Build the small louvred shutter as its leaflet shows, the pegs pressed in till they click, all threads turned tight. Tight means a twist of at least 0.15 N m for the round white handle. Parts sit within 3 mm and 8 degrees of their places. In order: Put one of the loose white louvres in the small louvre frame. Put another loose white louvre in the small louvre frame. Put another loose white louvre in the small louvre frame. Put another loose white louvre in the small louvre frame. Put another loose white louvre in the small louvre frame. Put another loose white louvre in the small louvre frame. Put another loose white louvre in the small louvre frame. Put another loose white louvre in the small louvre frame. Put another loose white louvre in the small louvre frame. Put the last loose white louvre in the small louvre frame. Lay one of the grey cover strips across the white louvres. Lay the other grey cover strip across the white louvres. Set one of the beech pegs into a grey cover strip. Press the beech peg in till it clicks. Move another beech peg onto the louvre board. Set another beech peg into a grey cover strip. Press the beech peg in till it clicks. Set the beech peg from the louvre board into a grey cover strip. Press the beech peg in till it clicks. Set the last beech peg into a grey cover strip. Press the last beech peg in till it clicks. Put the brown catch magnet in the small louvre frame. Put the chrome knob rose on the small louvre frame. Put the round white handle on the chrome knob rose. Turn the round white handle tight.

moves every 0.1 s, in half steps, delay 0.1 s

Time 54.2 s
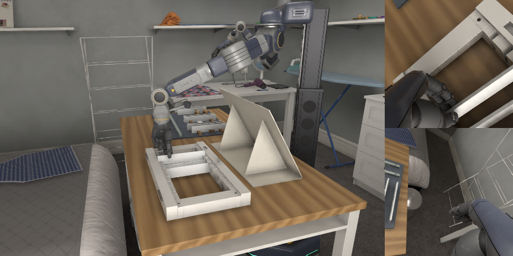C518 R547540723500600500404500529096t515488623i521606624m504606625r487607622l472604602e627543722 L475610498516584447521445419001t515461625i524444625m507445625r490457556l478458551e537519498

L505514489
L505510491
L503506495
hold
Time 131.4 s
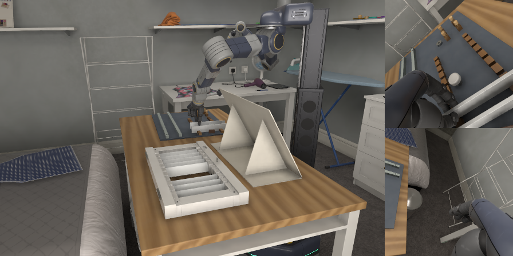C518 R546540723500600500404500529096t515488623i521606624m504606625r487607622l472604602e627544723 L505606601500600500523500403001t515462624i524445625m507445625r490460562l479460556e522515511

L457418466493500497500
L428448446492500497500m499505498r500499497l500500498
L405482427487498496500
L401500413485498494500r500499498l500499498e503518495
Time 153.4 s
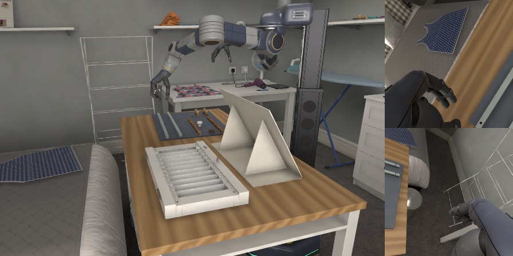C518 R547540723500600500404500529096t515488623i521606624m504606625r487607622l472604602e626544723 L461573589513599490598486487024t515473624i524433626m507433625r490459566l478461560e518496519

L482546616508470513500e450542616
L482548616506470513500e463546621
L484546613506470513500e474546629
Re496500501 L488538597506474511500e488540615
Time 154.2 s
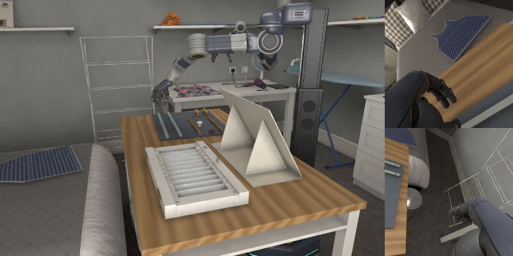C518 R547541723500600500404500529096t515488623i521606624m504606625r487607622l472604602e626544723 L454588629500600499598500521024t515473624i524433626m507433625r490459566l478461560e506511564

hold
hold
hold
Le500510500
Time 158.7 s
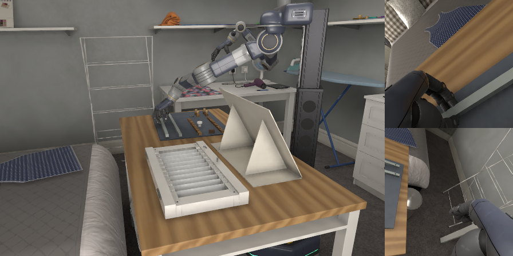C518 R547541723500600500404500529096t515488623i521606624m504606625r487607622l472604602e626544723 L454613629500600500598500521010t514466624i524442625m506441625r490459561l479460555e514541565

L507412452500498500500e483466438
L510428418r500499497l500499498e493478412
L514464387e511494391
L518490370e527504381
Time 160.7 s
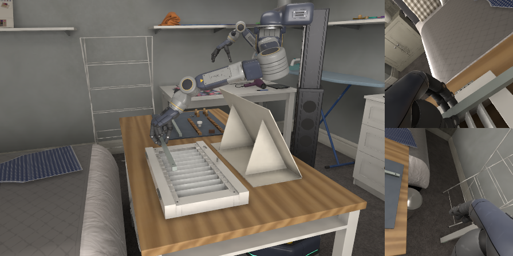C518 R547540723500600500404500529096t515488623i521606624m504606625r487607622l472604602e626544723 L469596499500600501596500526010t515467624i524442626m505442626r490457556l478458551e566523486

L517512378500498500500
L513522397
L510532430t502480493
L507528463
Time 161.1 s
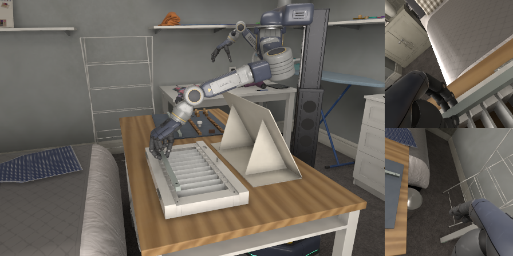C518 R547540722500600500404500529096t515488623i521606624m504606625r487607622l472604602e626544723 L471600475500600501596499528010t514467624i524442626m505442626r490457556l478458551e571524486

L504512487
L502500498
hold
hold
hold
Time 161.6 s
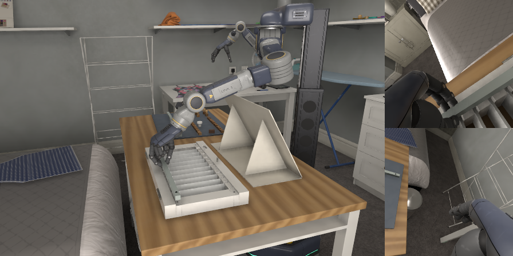C518 R547540723500600500404500529096t515488623i521606624m504606625r487607622l472604602e626544723 L472603472500600500596500527010t514466624i524442626m505442626r490457556l478458551e571527487

hold
L503498504
Le498492498
hold
L502498500
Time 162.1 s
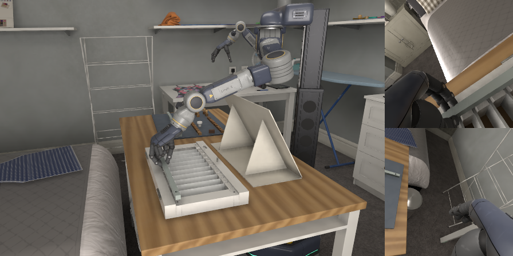C518 R547540723500600500404500529096t515488623i521606624m504606625r487607622l472604602e626544723 L472603472500600500596500527010t514467624i524442626m505442626r490457556l478458551e570526486

hold
L502500500
L504506501498498502500
L505514503497498505500
L505516503
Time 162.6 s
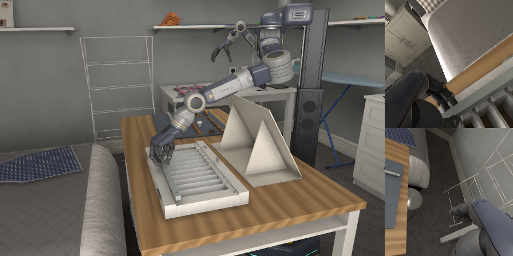C518 R547540723500600500404500529096t515488623i521606624m504606625r487607622l472604602e626544723 L472604472500600500596500528010t514466624i524442626m505442626r490457556l478458551e571526486

L503514504
L500508500
L500504500
L502502500
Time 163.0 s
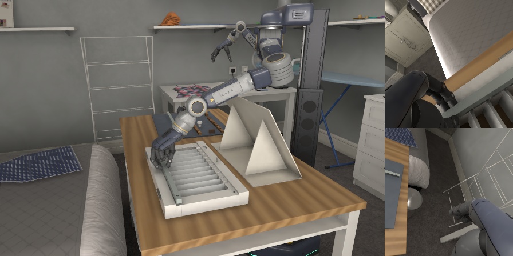C518 R547540723500600500404500529096t515488623i521606624m504606625r487607622l472604602e626544723 L472607472499600499596502528010t514466624i524442626m505442626r490457556l478458551e571528487

hold
hold
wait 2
Lt500490497i499506498m500505498
Lt500499500i500500501m500501500
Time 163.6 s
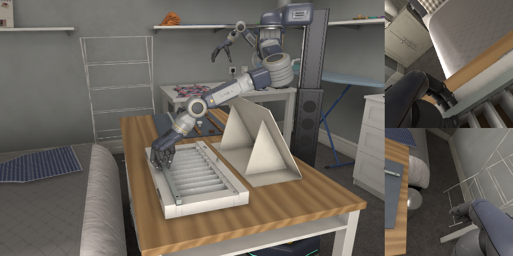C518 R547540723500600500404500529096t515488623i521606624m504606625r487607622l472604602e626544723 L472608472498600499596502528010t514467624i524442625m505442626r490457556l478458551e571529487

Lt500501500i500498500m500498500
Lt500502500i500497500m500497500
Lt500503499i500496499m500496499
Lt501504500i500494500m500495500r500501502l500501501
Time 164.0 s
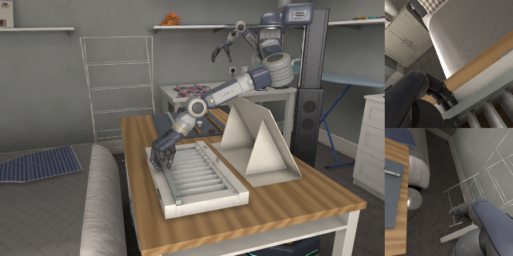C518 R547540723500600500404500529096t515488623i521606624m504606625r487607622l472604602e626544723 L472608472499600499596502528014t514469625i524440626m506439626r490457556l478458551e571529487

Li500495500r500503503l501502505
Lt501501500r500502506l500501504
Lm501499500r500501504l501502504
Lt500499500l501501504
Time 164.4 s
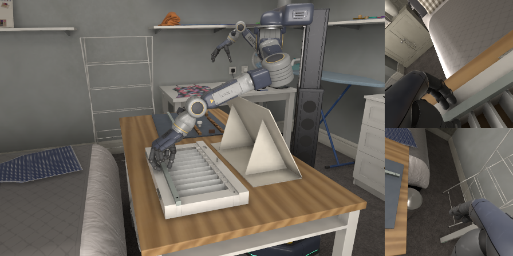C518 R547540723500600500404500529096t515488623i521606624m504606625r487607622l472604602e626544723 L472608472499600499596502528022t515473625i524435625m506435626r490460560l478460554e571529487

Lr500500502l501500504
Lr500500502
Lr500500502
L502500500499500506500r500500502l500500501
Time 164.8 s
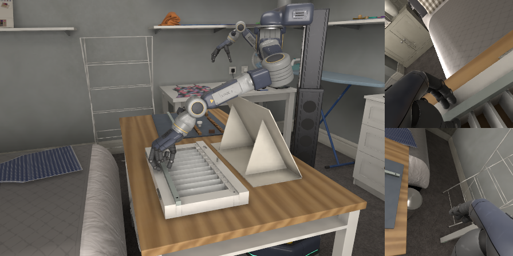C518 R547540723500600500404500529096t515488623i521606624m504606625r487607622l472604602e626544723 L472608472499600499596502528022t515472625i524434625m507435626r490460563l479461559e571529487

L504500499496500517500r500500502
L502500502495500519500
L498500500
hold
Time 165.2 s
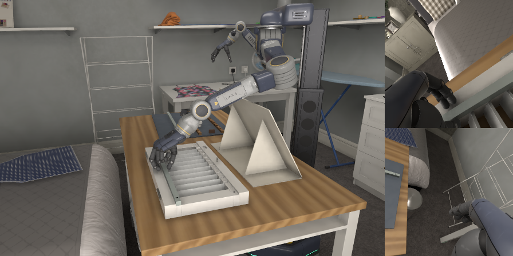C518 R547540723500600500404500529096t515488623i521606624m504606625r487607622l472604602e626544723 L472608472489599496595511528022t515472625i524434625m507435626r490460565l479461560e575531487

L498500500
hold
hold
hold
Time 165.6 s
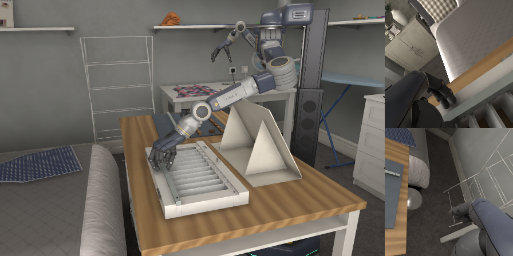C518 R547540723500600500404500529096t515488623i521606624m504606625r487607622l472604602e626544723 L471608472489599496595512528022t515472625i524434625m507435625r490460566l479461560e574532488

L504496501t500501500m500499500
L504490501
L502466500501500494500e495468491
L501440506504500487500e486446486
L500424540504500485500e490440487
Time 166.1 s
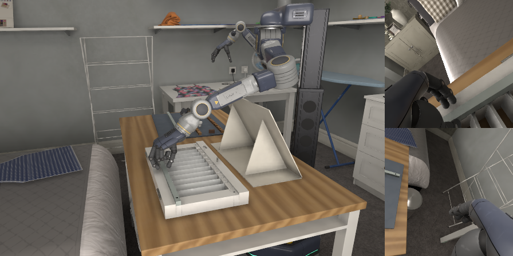C518 R547540722500600500404500529096t515488623i521606624m504606625r487607622l472604602e626544723 L471605472490599496595510528024t515473625i524434625m507434625r490460566l479461560e574529487

L499420579505502489500e490440489
L499428603
L500440615
L501444619500502498500
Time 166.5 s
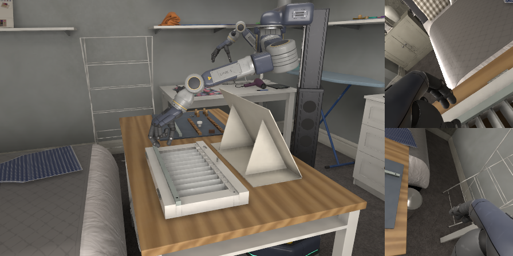C518 R547540723500600500404500529096t515488623i521606624m504606625r487607622l472604602e626544723 L471589487498600499596502527024t515473625i524434625m507434625r490460566l479461560e573517484

L501444619e466476503
L499448619e456472504
L499452619e449478507
L500456623502502500500e434482516
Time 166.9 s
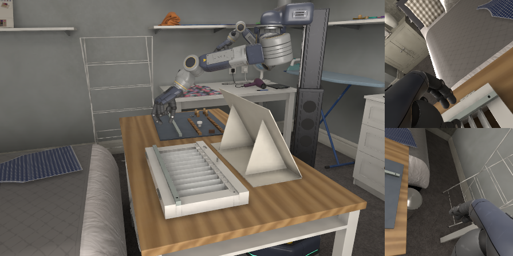C518 R547540723500600500404500529096t515488623i521606624m504606625r487607622l472604602e626544723 L471577514499600499596502527024t515473625i524434625m507434625r490460566l479461560e567511485

L500464625e423488523
L500474627502502498500e413494531
L500482627e403498544
L500492629e399502555
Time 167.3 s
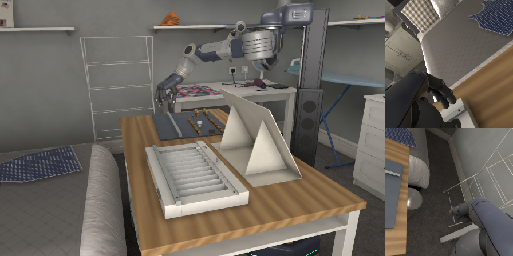C518 R547540723500600500404500529096t515488623i521606624m504606625r487607622l472604602e626544723 L471569545499600500597501526024t515473625i524434625m507434625r490460566l479461560e545509492

L500502629500502500500e400508565
Re504494501 L500512629e402516579
L500520627500502500500e410520588
L500530625e419526597
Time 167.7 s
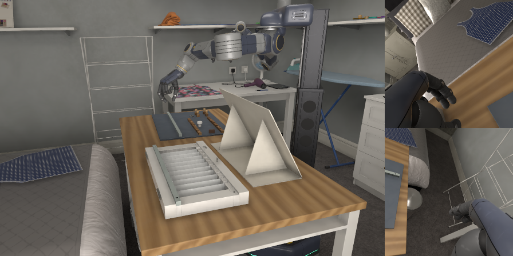C518 R546540723500600500404500529096t515488623i521606624m504606625r487607622l472604602e626544723 L471569570499600499597501525024t515473625i524434625m507434625r490460566l479461560e528510505

L500538623502502500500e430528603
L501542621e441528610
L501542621e452532616
L501542621500502500500e465534618
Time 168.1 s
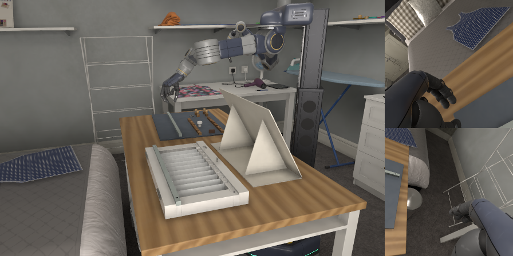C518 R547540723500600500404500529096t515488623i521606624m504606625r487607622l472604602e627543723 L471577598500600500597500524024t515473625i524434625m507434625r490460566l479461560e512516528

L501542617e476528617
L500536599e488522599
L501528575e496516573
L501512538
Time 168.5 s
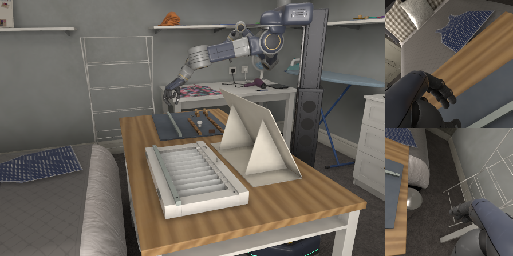C518 R547541723500600500404500529096t515488623i521606624m504606625r487607622l472604602e627543723 L471587624500600499597500523024t515473625i524434625m507434625r490460566l479461560e507522553

L501502508
hold
hold
hold
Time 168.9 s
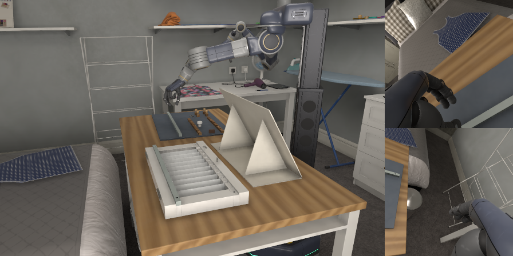C518 R547540723500600500404500529096t515488623i521606624m504606625r487607622l472604602e627543723 L471589629500600500597500523024t515473625i524434625m507434625r490460566l479461560e507523558

hold
hold
L501498496
hold
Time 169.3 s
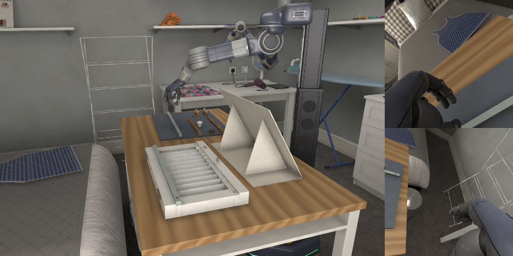C518 R547541723500600500404500529096t515488623i521606624m504606625r487607622l472604602e627543723 L471589629500600500597500523024t515473625i524434625m507434625r490460566l479461560e507523558

hold
hold
L502526498
L502556498
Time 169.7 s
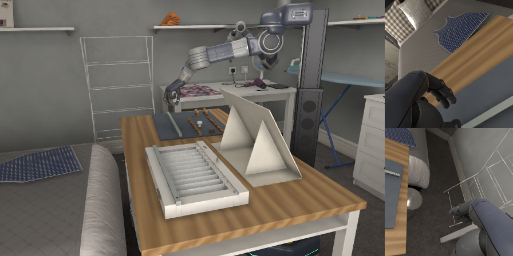C518 R547540723500600500404500529096t515488623i521606624m504606625r487607622l472604602e627543723 L471589629500600500597500523024t515473625i524434625m507434625r490460566l479461560e507525558

L502580498500502500500e510538511
L502590498e512540512
L502580498e512538516
L501562496e512530512
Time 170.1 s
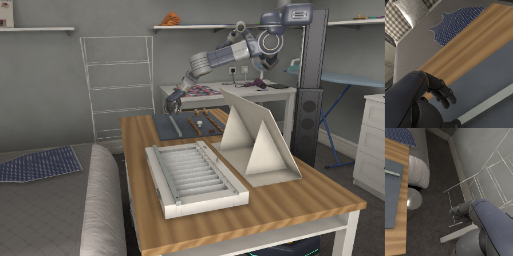C518 R547541723500600500404500529096t515488623i521606624m504606625r487607622l472604602e627544723 L471605629500600500598500522024t515473625i524434625m507434625r490460566l479461560e509531560

L504544497e509522509
L504528497e505512507
L501512496e503506504
hold
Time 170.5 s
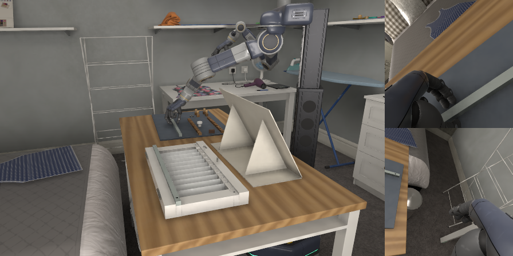C518 R547541723500600500404500529096t515488623i521606624m504606625r487607622l472604602e627544723 L471616629500600500598500522024t515473625i524434625m507434625r490460566l479461560e511536562

hold
hold
Lt500494500i500505500m500505500
hold
Lt500494500i500505500m500506500
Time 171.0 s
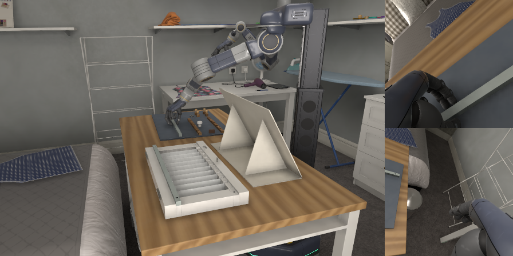C518 R547540723500600500404500529096t515488623i521606624m504606625r487607622l472604602e627543723 L471616629500600500598500522018t515470625i524437626m507436626r490460566l479461560e511536562

Lt500494500i500506500m500506500
Lt500499500i500506500m500503500
Lt501492497i499503498m499503498l500500499
L502500500t502484494i498506497m499506496r500500497l500500497
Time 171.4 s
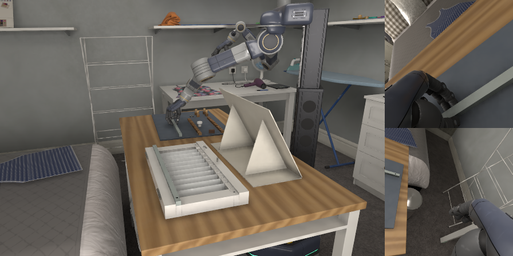C518 R547540723500600500404500529096t515488623i521606624m504606625r487607622l472604602e627543723 L471616629500600500598500522012t515468625i524441626m507440626r490460566l479461560e511536562

Lt502477491i498508496m499508495l501500497
L502480498t502480493m500509496r500500497
L502448498502500500500i499510496m500510496r500500497l501499498
L500418498l501500498e486462484
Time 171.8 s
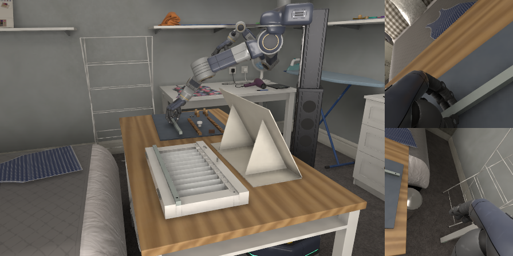C518 R547541723500600500404500529096t515488623i521606624m504606625r487607622l472604602e627543723 L471613629500600500598500522010t515465624i523440625m506440625r490460562l479461557e511536562

L500394498r500500497l500500498e483450482
L502394498i498509497r500500497l500500498e486448484
L502412498e489456492
L500442498r500499498l500499498
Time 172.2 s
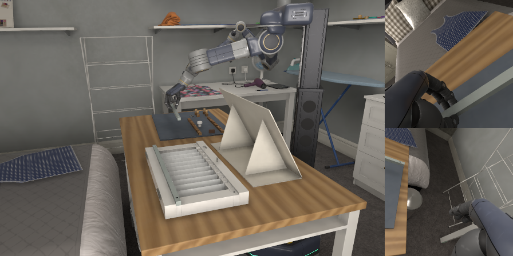C518 R547540723500600500404500529096t515488623i521606624m504606625r487607622l472604602e627543723 L471592629500600501598500522010t515465624i524440625m507440625r490460559l479460554e508526558

L499474496
hold
Lr500499499l500499499
hold
hold
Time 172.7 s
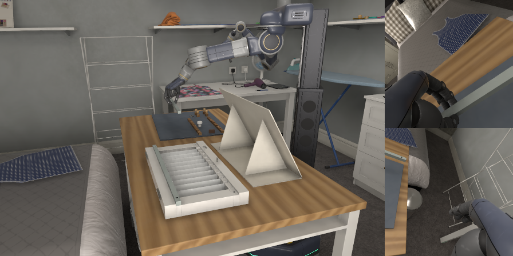C518 R547540723500600500404500529096t515488623i521606624m504606625r487607622l472604602e627543723 L471587629500600500598500522010t515465624i523440625m507440625r490459557l478459552e507522557

Lr499499499 B500500501
B502503509
L502498498 B504509523
B507515539
B510520552
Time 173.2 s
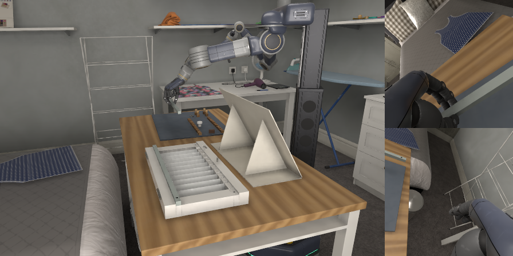C518 R542541720499600499403499526096t515488623i521606624m504606625r487607622l472604602e621544722 L469586623500600500597500525010t515465624i523440625m507440625r490458556l478458551e507522552

B511523561
B511525566
B511525565
B511522560
